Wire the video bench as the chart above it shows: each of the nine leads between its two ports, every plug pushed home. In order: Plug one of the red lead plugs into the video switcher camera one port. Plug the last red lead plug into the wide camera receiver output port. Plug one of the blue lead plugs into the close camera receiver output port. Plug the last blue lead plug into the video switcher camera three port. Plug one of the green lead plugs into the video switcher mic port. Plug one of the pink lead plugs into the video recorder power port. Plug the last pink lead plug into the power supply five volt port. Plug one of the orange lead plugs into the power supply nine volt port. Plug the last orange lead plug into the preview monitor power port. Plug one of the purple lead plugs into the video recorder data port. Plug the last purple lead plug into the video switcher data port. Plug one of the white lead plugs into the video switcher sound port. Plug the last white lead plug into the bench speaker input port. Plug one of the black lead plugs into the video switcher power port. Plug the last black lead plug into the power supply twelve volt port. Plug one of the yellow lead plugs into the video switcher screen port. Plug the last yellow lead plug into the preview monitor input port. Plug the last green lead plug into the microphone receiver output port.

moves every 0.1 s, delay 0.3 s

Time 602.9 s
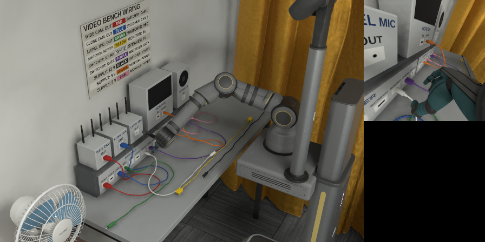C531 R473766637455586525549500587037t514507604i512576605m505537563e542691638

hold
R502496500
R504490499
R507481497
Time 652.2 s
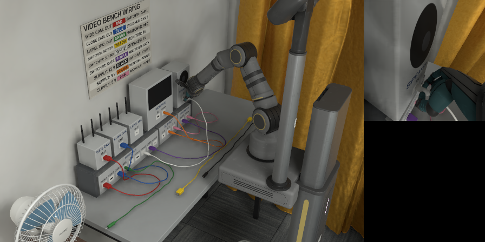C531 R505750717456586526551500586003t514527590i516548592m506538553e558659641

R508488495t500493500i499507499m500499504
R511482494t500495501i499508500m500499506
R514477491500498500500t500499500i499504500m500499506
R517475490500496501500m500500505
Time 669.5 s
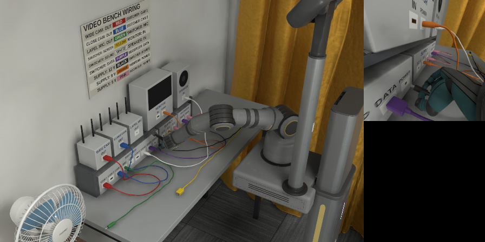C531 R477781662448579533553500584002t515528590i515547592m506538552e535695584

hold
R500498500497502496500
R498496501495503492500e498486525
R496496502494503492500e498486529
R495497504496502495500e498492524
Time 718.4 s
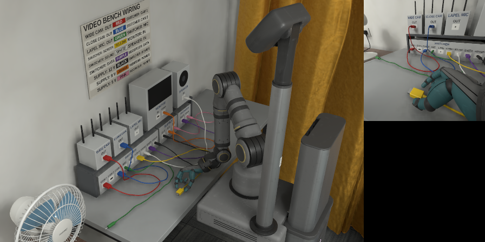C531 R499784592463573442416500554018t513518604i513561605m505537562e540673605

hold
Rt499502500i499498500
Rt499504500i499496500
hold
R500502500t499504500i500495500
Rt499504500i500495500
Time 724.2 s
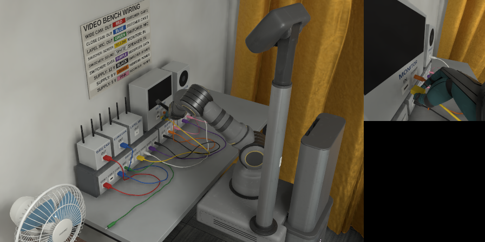C531 R482746667445576535553500585007t517527604i513554606m505538552e512668565

R497499505499494497500
R496500504499495497500
R496499504
R496499503t499512497
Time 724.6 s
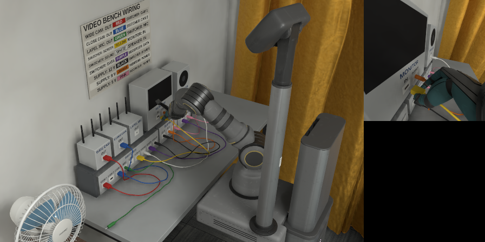C531 R482746668445577533551500586007t516526604i513553606m505538552e513667567

R496499503
R496500502
hold
hold
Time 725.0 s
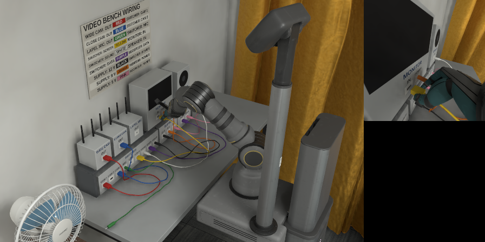C531 R480746669446579530547499588007t515526604i513553606m505538552e513667568

R499500501t500514495i502486495
Rt500517494i503483494
Rt501519493i504481493
Rt502524490i505476490
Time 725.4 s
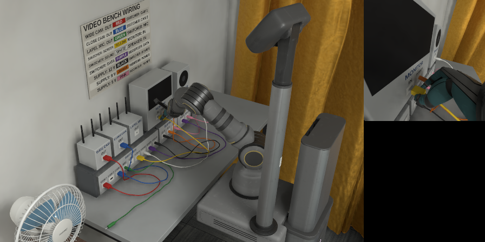C531 R479746669446579530547499588007t514526605i513553606m505538552e513668568

R498500501500501500500t503530486i505470485
R497500501500502500500t503530485i505469484
R497501501500504500500t503527487i506472486
R495501501500504500500t504530485i506469484
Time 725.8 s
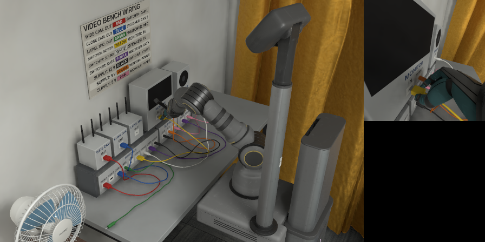C531 R479746669446579530547499588006t514527604i514553606m505538552e512668568

R494500501500505500500
R493499502500505500500
R492500502
R491500502500502500500
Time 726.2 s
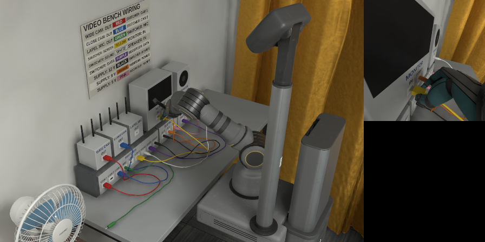C531 R479746669447579532550499586005t513528604i513553605m505538552e508672565

R491501503
R491501503
hold
hold
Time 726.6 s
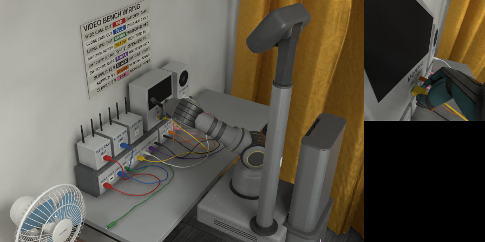C531 R478746670449579534555499584005t511528604i513554606m505538552e504679561

hold
hold
R496501501
Rt506522491i505475490
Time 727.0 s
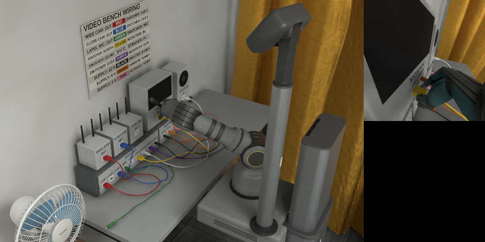C531 R477746670449579534555499583005t511528604i513554606m505538552e503680560

R497501500t502508498i501491498
R498501499t499500500i500501500
R499501499t499499500
R501501499t500501500i500498500
R503499499t500499500i500498500
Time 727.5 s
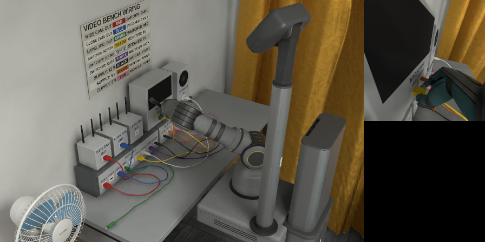C531 R477746670449579534555499584006t511528604i512555606m505538552e503680560

R504497498t500496499i500501499
R505492497t501491500i501505499m500499504
R507487496i501505499
R511482494t502495501m500500505
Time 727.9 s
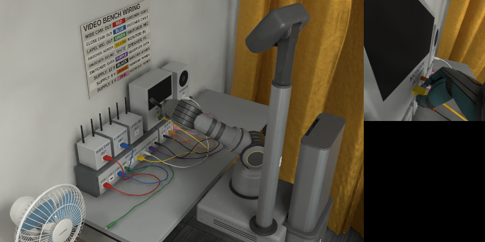C531 R477746669449579534555499584009t510526604i512557606m505538552e504679560

R514478492i500499500m500500505
R516476491m500500505
R518477490
R519480489
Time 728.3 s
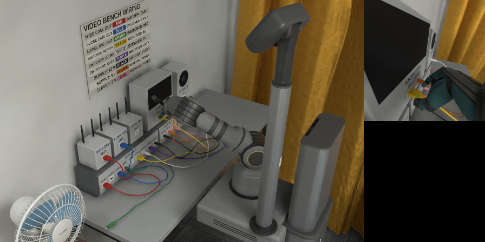C531 R480741668449579534555499584019t512518604i513562605m505537557e506675559

R519484489m500500501
R515489491m500500501
R511494494
hold
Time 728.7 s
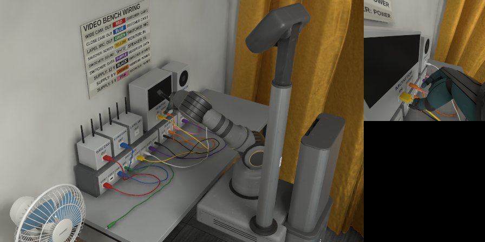C531 R486733664449579534555499584018t512518605i513560605m505537561e511668554

hold
hold
hold
Ri499501500
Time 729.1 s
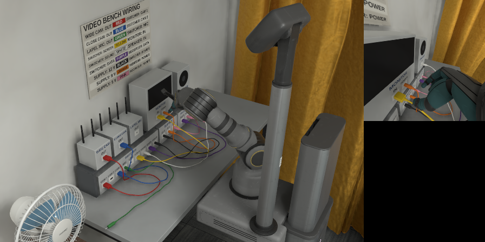C531 R490731661449579534555499584018t512518605i513560605m505537562e514664552

Rt500494501i499508501
Rt500483501i499519501
Rt500476499i500522499
Rt500478498i501519497
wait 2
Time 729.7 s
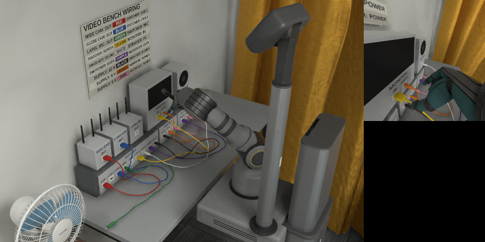C531 R490731661449579534555499584035t512507606i512574607m505537562e514665552

hold
hold
hold
hold
hold
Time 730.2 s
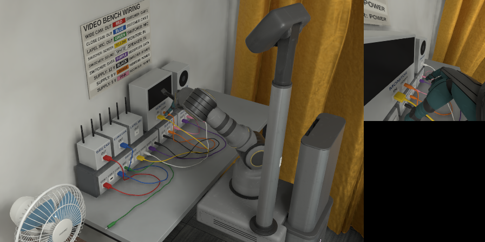C531 R490731661449579534555499584060t512490603i513589604m505537562e514665552

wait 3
R497500496500498500500t500503501i500497501
R491500491500495500500t501507501i500493501
R482502482500491500500t501508499i500491498
R475503474500487499500t500507497i500491494
R467505465499482499500t500508492i500489487
R462506459499479499500t500511487i500489489
R462506454499478499500t500511489i501490493
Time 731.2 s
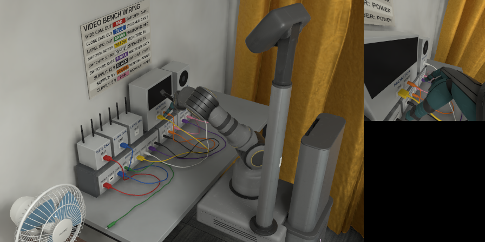C531 R487731658447579532550499586050t513496604i513581605m505537562e516663551

R464507450499478499500t500511493i501490498
R468508447499478499500t500510498i501490500
R471508444499478500500t501510500i500495500
R474509443499478500500t501505500i500499500
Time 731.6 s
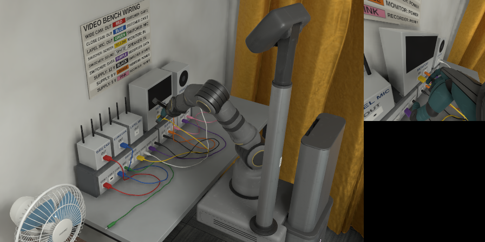C531 R474734644442580518529499596030t513509592i513567592m505537562e524656551

R475509442500479501500t500499500i500498499
R475509442500479500500t499496500i500498500
R475509441499479500500t500502500
R475509441499479500500
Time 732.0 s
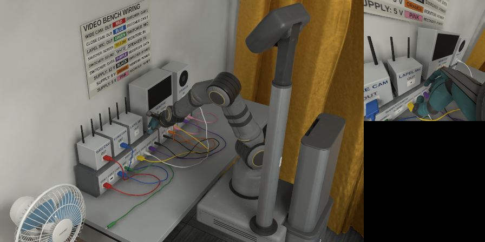C531 R464737624441580502503499600015t514520591i514559592m505537562e534651553

R475509441499479500500t501504500
R475509441499479500500t501502499i501496499
R474509441499479500500t500501500i500499500
R475510442499479500500t500502499i500498499
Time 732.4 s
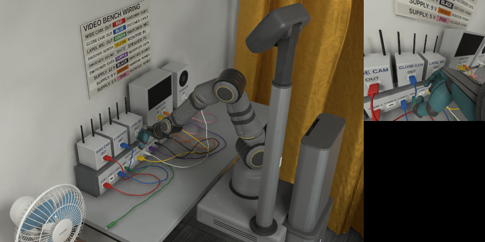C531 R455740603442580487478499598014t514520591i514557592m505537562e537649555

R475510442499479500500t500500501i500502500
R478514445499479501500
R482520449499481501500t500499500
R489530457499483501500
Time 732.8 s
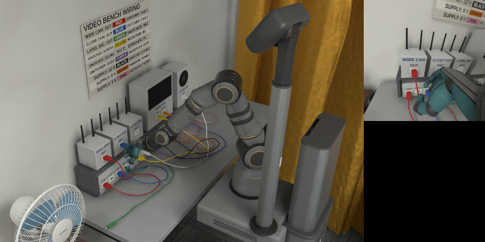C531 R446744582447580473454500589011t514523590i515555591m505537562e535650554

R496540465499484500500
R502550473499486501500
R507554479498488501500e463529505
R508551485498491501500
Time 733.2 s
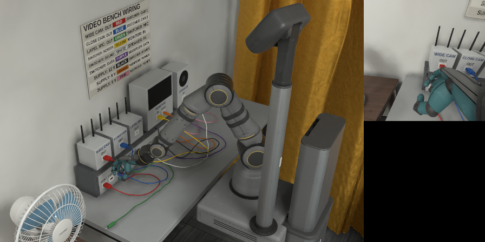C531 R439750563454580461435500576012t514522590i515557591m505537562e528654555

R507543489499493500500
R504530494
R503519497500498500500
hold
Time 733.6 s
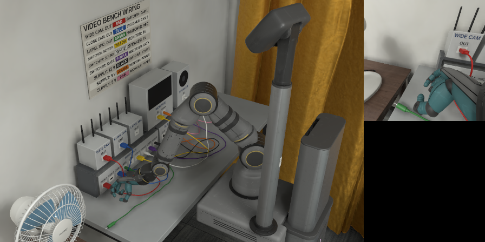C531 R441768554460579453424500565012t514522590i515557591m505537562e515663557

R501503501
hold
hold
hold
